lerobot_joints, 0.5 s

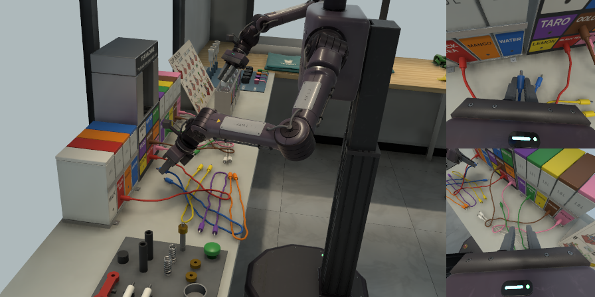R joints 49 100 -65 122 -35 15 68, 442 -301 1015, 43 51 -74, 77 -64 0, 24. L joints 16 54 -33 102 -41 -34 74, 546 256 861, 56 -15 -82, -27 -96 -1, 14. Torso joints 783. Base. Camera 183 1608 1620, 11 -89 -44, -99 -15 5
{"right_j1.pos": 48.7, "right_j2.pos": 99.7, "right_j3.pos": -64.6, "right_j4.pos": 122.5, "right_j5.pos": -35.0, "right_j6.pos": 14.8, "right_j7.pos": 68.1, "right_grip.pos": 22, "left_j1.pos": 16.4, "left_j2.pos": 53.9, "left_j3.pos": -33.5, "left_j4.pos": 101.5, "left_j5.pos": -40.8, "left_j6.pos": -34.5, "left_j7.pos": 73.5, "left_grip.pos": 13, "t1.pos": 782.8, "forward.pos": 0.0, "left.pos": 0.0, "turn_left.pos": 0.0}

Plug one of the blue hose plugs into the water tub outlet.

{"right_j1.pos": 48.7, "right_j2.pos": 99.8, "right_j3.pos": -64.6, "right_j4.pos": 122.6, "right_j5.pos": -34.9, "right_j6.pos": 14.7, "right_j7.pos": 68.1, "right_grip.pos": 22, "left_j1.pos": 19.4, "left_j2.pos": 44.1, "left_j3.pos": -36.4, "left_j4.pos": 91.6, "left_j5.pos": -32.3, "left_j6.pos": -45.1, "left_j7.pos": 75.4, "left_grip.pos": 0, "t1.pos": 782.8, "forward.pos": 0.0, "left.pos": 0.1, "turn_left.pos": 0.0}
